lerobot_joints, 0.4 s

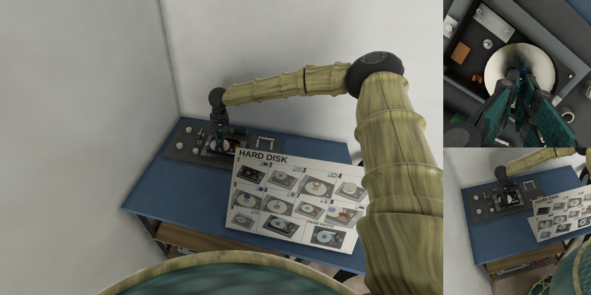R joints 102 29 59 91 101 65 -121, 801 -91 55, 0 0 -100, 3 100 0, 7. Torso joints 670. Base. Head -8 46. Camera 130 -11 700, 69 -9 -72, -13 -99 0
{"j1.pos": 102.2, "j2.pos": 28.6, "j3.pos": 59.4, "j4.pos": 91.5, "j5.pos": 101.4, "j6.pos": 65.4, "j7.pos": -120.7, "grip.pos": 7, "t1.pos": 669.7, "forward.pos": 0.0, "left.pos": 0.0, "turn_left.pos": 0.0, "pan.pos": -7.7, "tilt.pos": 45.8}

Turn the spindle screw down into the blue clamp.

{"j1.pos": 105.3, "j2.pos": 28.0, "j3.pos": 54.9, "j4.pos": 92.4, "j5.pos": 104.2, "j6.pos": 62.0, "j7.pos": -85.9, "grip.pos": 0, "t1.pos": 669.2, "forward.pos": -0.1, "left.pos": 0.0, "turn_left.pos": 0.0, "pan.pos": -7.7, "tilt.pos": 45.8}
